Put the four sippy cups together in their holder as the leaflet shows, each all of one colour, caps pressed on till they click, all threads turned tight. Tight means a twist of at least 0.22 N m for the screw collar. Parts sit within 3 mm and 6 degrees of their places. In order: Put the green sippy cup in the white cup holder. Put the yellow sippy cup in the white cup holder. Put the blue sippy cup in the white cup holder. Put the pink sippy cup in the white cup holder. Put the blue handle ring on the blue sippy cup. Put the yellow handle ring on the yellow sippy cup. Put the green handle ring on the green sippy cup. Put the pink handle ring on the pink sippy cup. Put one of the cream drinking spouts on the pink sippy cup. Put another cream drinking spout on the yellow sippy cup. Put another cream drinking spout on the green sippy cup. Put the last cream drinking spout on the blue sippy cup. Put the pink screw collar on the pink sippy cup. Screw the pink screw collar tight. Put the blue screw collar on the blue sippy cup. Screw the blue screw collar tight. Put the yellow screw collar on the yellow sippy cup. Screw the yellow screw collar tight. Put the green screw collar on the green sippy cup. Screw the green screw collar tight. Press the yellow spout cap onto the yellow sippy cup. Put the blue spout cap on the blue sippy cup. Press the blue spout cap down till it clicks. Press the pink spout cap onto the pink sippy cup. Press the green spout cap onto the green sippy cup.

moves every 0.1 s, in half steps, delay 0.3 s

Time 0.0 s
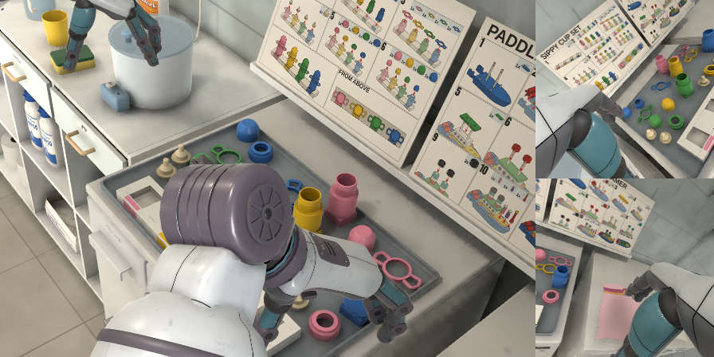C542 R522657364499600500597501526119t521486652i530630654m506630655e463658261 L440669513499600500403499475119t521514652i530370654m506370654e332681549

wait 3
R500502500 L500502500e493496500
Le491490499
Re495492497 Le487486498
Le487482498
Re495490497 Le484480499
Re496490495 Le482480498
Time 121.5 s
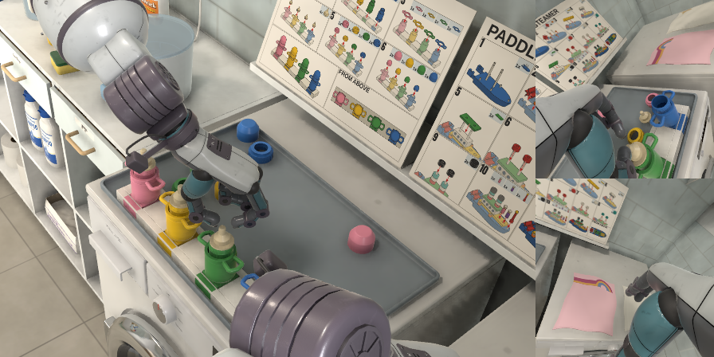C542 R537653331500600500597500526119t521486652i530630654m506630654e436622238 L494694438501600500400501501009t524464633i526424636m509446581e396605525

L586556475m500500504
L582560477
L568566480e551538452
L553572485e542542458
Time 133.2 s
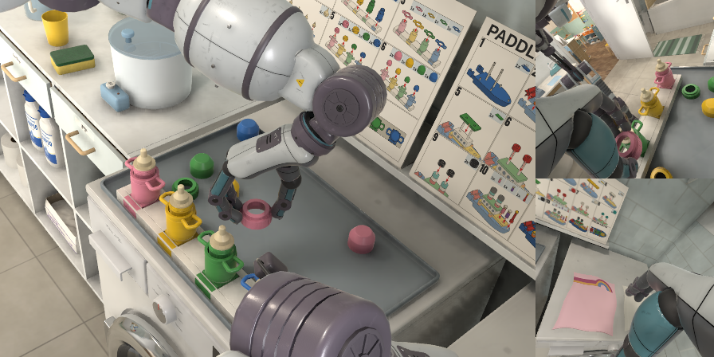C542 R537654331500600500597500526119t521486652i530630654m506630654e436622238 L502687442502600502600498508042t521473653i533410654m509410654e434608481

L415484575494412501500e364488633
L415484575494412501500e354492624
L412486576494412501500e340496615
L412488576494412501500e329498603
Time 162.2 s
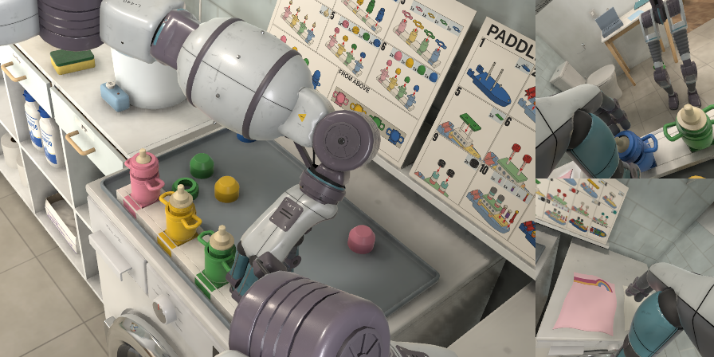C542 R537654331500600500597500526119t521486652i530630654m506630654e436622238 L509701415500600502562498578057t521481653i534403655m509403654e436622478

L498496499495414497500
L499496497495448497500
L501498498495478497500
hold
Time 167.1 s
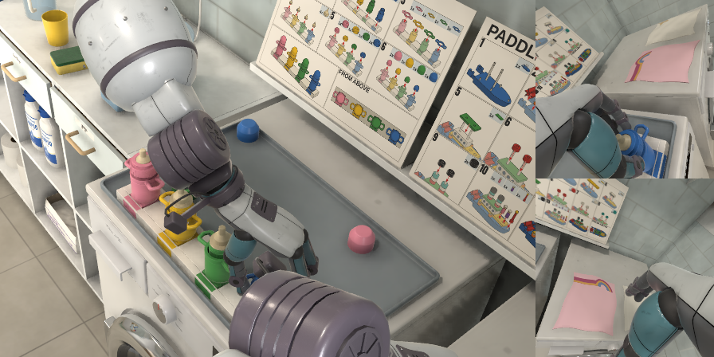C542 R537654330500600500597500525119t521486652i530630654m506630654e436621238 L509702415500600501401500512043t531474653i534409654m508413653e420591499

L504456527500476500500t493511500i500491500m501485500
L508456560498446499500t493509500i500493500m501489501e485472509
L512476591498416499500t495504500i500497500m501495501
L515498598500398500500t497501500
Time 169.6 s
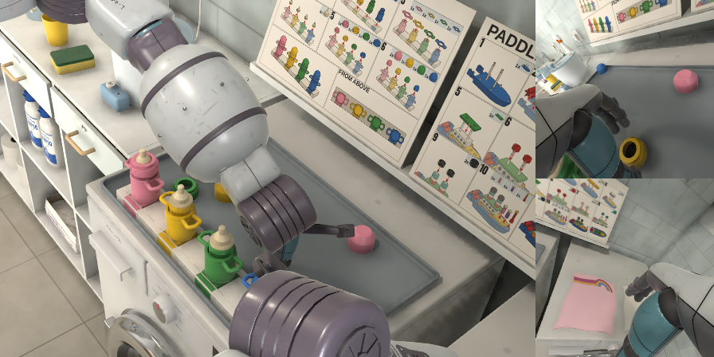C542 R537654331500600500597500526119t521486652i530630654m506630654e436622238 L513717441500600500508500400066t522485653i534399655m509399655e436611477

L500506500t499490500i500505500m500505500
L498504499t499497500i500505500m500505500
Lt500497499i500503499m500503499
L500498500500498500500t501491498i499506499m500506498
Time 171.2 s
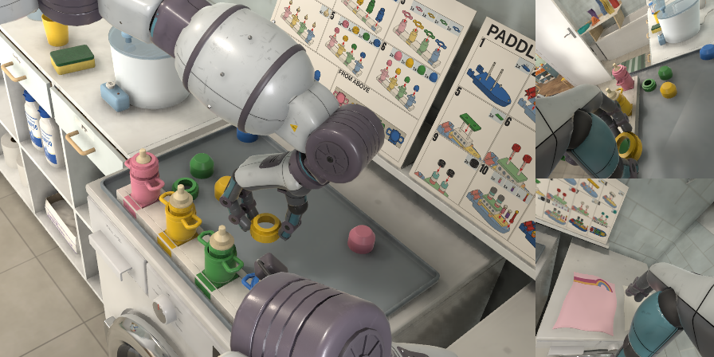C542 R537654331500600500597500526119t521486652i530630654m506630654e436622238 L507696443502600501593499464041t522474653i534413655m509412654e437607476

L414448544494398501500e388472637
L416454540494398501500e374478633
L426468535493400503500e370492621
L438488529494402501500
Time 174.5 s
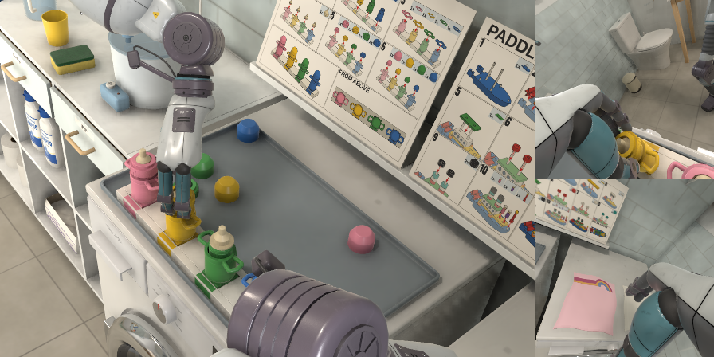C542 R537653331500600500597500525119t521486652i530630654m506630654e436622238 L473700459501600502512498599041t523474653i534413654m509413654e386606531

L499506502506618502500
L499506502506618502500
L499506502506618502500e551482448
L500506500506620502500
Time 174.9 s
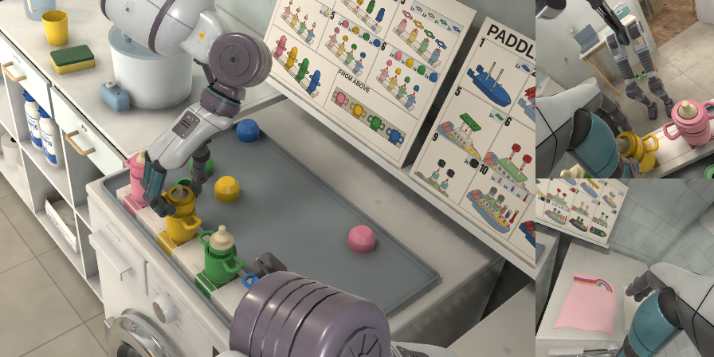C542 R537654331500600500597500525119t521486652i530630654m506630654e436622238 L473700459503600500581498558041t523474653i534413654m509413654e404608519

L500506500506620502500e528470465
L500506500504618501500
L499506502504618501500e501464491
L499506502504618501500
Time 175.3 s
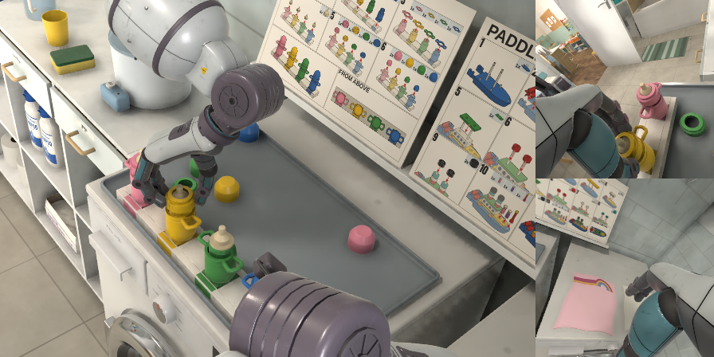C542 R537654330500600500597500526119t521486652i530630654m506630654e436622238 L473700460502600499595497470041t523475653i534413654m509413654e415603508

L500506500504620498500
L502506501503620499500t499482496m500506498e465466527
L501506503503618499500
L500506500503618499500
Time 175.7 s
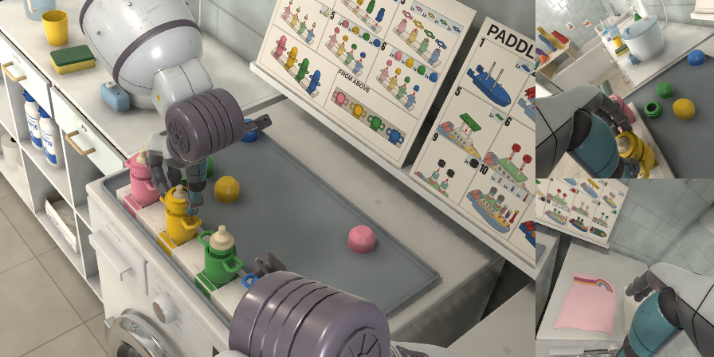C542 R537654330500600500597500526119t521486652i530630654m506630654e436622238 L473700460501600498551498414041t523475653i534413654m509413654e414598507

L500506500501618498500e415508575
L499504502501620498500
L498506503499618497500
L499504502498616499500
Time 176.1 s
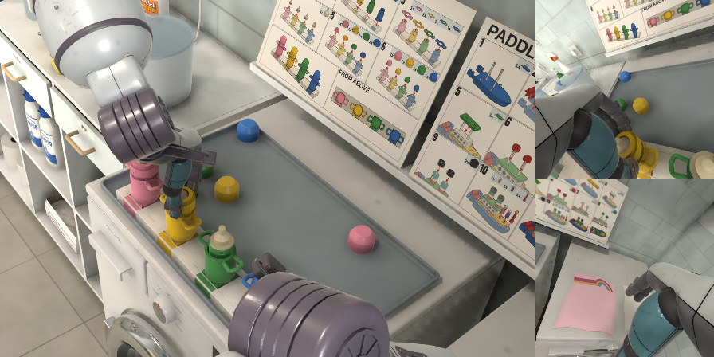C542 R537654330500600500597500526119t521486652i530630654m506630654e436622238 L473700460499600499472499404041t522474653i534413654m509412654e405591515

L500504500498606499500e393538568
L500504500498588499500e411554556
L499504504497552498500
hold
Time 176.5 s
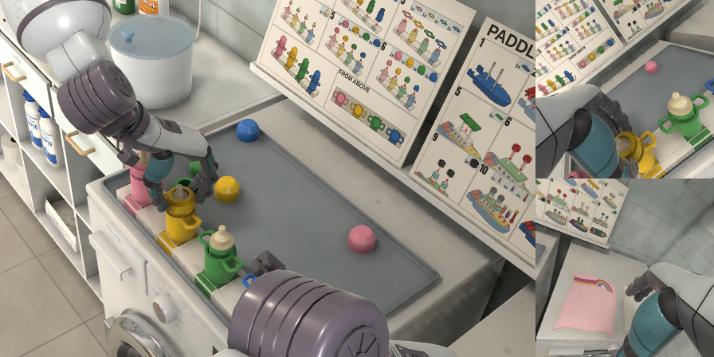C542 R537653331500600500597500526119t521486652i530630654m506630654e436622238 L473701460498600500410498456041t521474653i534413654m509412654e386593529

hold
L501504498498500499500
hold
hold
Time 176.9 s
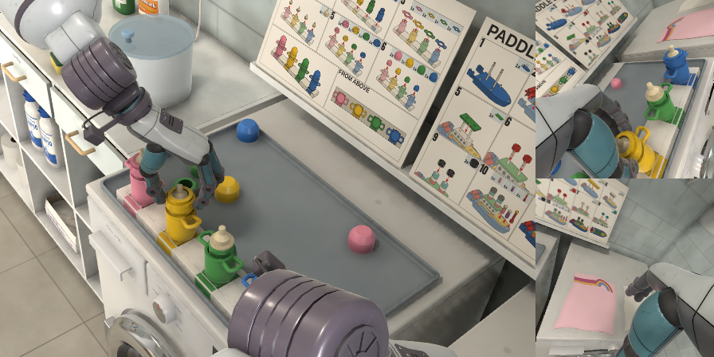C542 R537653331500600500597500526119t521486652i530630654m506630654e436622238 L473701460498600500400498495041t522474653i534413654m509412654e375599536

L499502502t501491499i499504500m500504500e495512504
Lt500501500i500501500m500501500e495516504
Li500500499m500499500
Li500500499
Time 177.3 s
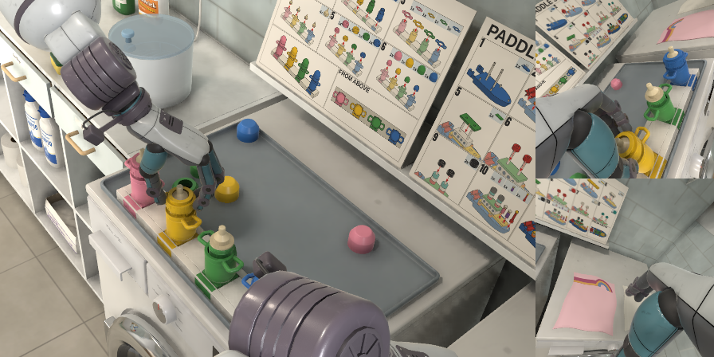C542 R537653331500600500597500526119t521486652i530630654m506630654e436622238 L473701459499600500400499495041t521474653i534413654m509412654e374599536

L499502502t500500499i500499500m500499500
L500500500500496500500t500501500i500499501m500499500e498510503
L500500500500474500500t500505500i500494500m500495500e510522499
L500502500500446500500t500506500i499493500m500493500
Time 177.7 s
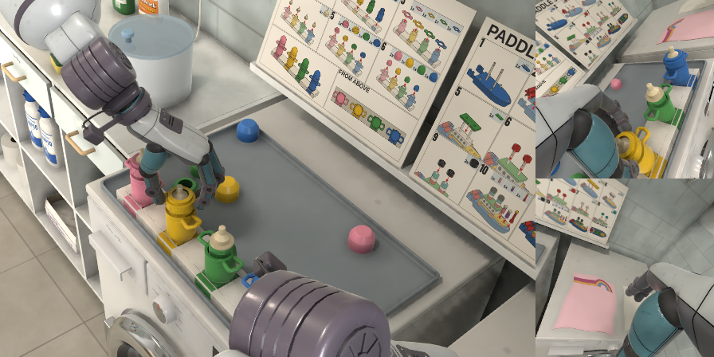C542 R537653331500600500597500525119t521486652i530630654m506630654e436622238 L473701460499600500400499495044t522476653i534411654m509411654e374601537

L501500498500414500500t500504500
L501500498503394499500t500501500e598506449
L502500497503384499500
L502498497504382501500e616498425
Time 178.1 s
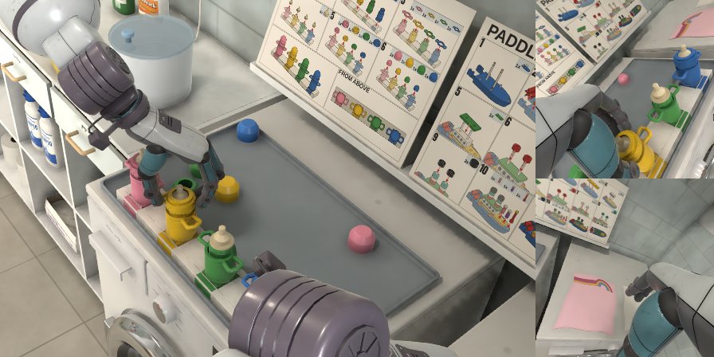C542 R537653331500600500597500526119t521486652i530630654m506630654e436622238 L473701460498600499403498477053t521480653i534406654m509406654e376605536

L499502497503380502500e607504424
L501498498503382502500e594504426
L501500498502382504500e589476420
L499502497502382504500e578456422
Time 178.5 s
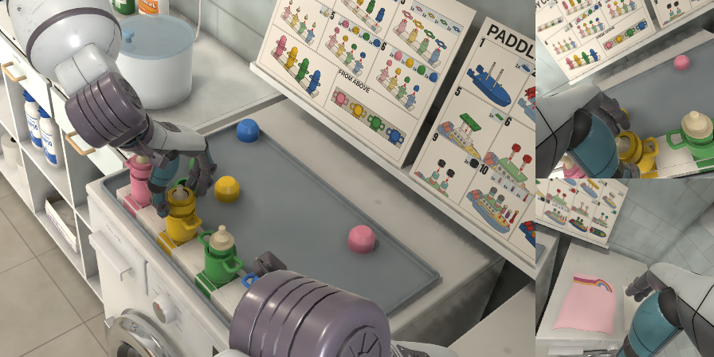C542 R537654330500600500597500525119t521486652i530630654m506630654e436622238 L473701460500600498446498416057t521481653i533404655m509403654e395607526

L501496498502382504500e562460431
L503492499501382503500e541480453
L502498501501382503500e524508475
L501500503501382503500
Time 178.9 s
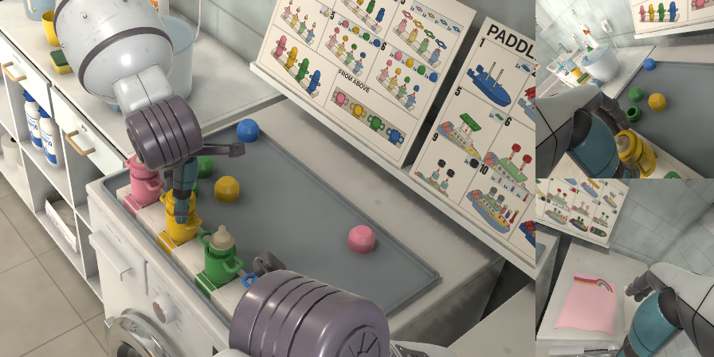C542 R537654331500600500597500526119t521486652i530630654m506630654e436622238 L473702460500600499526499403057t521481653i533404655m509403654e412603512

L501500503499382502500e490528515
L501500503497380501500
L500498500497380501500
L500498500497382501500
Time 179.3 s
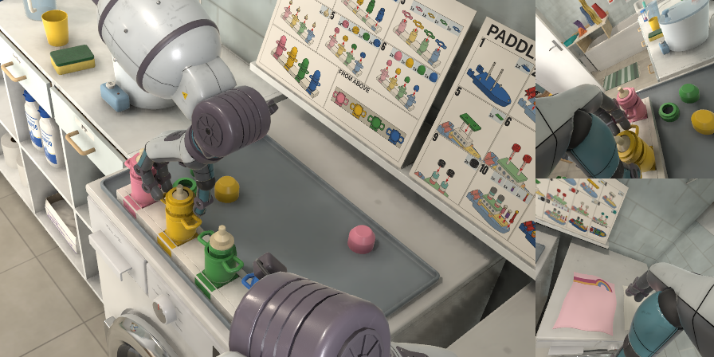C542 R537653330500600500597500525119t521486652i530630654m506630654e436622238 L473701459500600501589500454057t521481653i533404655m509403654e417603506

L499498502497382498500
L501498503497382498500
L501496503497380498500
L499498502494380498500
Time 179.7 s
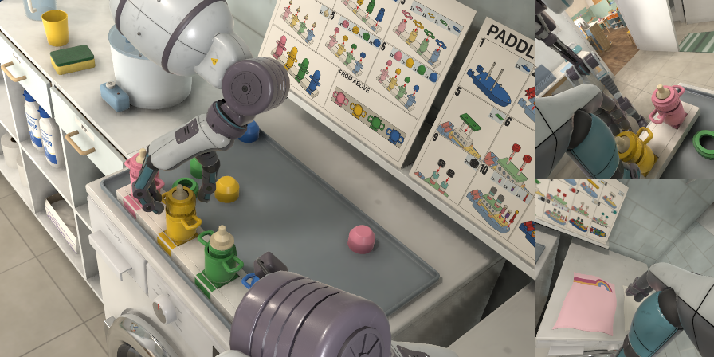C542 R537654331500600500597500526119t521486652i530630654m506630654e436622238 L473701459500600502594500534057t521481653i533404655m509403654e410608514

L499496502495382497500
L499496502495384497500e398478557
L500494500496396495500
L501496498496412495500
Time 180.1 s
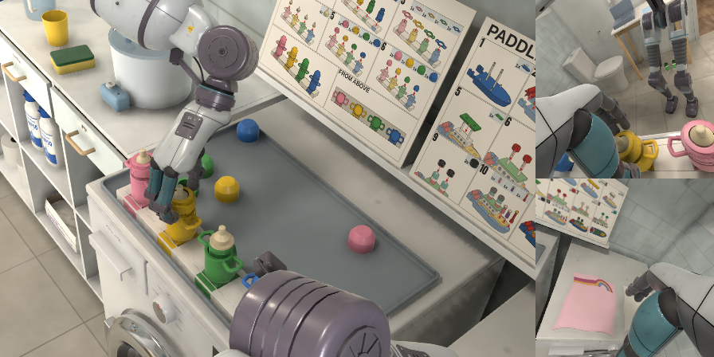C542 R537654331500600500597500526119t521486652i530630654m506630654e436622238 L473701460499600502538498592057t521481653i533404655m509403654e394610527

L501498498496448495500
hold
L502498501497496498500
hold
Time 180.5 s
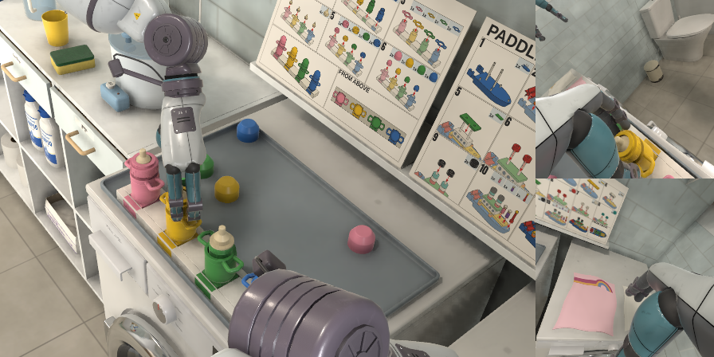C542 R537653331500600500597500526119t521486652i530630654m506630654e436622238 L473701460499600502467498594057t521481653i533404655m509403654e377604536

L500500500
Lt500497500i500502500m500501500
Lt500494500i500505500m500505500
L500502500t500491500i500508500m500508500
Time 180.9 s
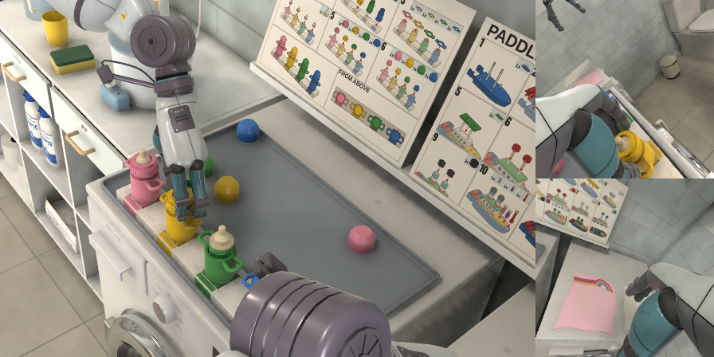C542 R537654331500600500597500526119t521486652i530630654m506630654e436622238 L473700460500600500458500591057t521481653i533404655m509403654e375604537

Lt500490500i500510500m500510500
L500502500500504500500t500490500i500506500m500510500
L500500500502526501500t500498500i500501500m500501500
L500502500502552501500t501487497i499505498m500504498
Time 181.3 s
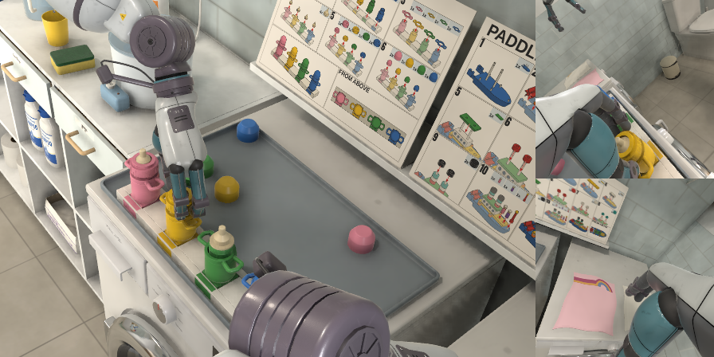C542 R537654331500600500597500526119t521486652i530630654m506630654e436622238 L473701460500600500458500591047t522476653i533408655m509408654e375604537

L502504501502580501500t502478494i499510497m500508496
L503504499502600501500t502476494i499512497m500511496e581524460
L501504498502610501500t501475494i499514497m500513496
L501502498503612502500t501476494
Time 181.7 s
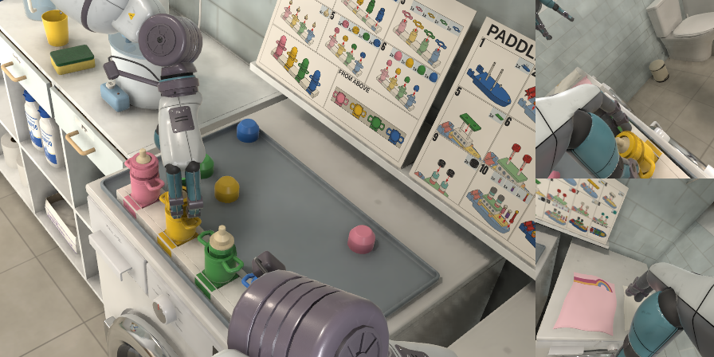C542 R537653330500600500597500525119t521486652i530630654m506630654e436622238 L473700460500600501475499597043t522474653i534411655m509411655e378607536

L501502498505612503500
L501504498505612503500e592494429
L499504497505610503500
L499502497506610502500
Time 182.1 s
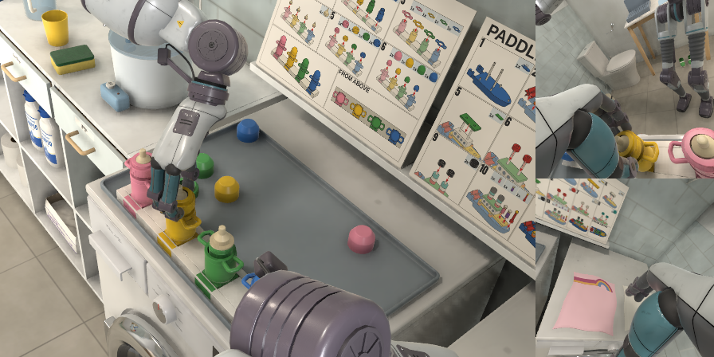C542 R537654331500600500597500525119t521486652i530630654m506630654e436622238 L473701460502600499546500589040t522472653i534412654m509411654e394611527

L499504497506612502500e559484443
L500504500506612502500
L500504500504612501500
L500504500504610501500e524472470
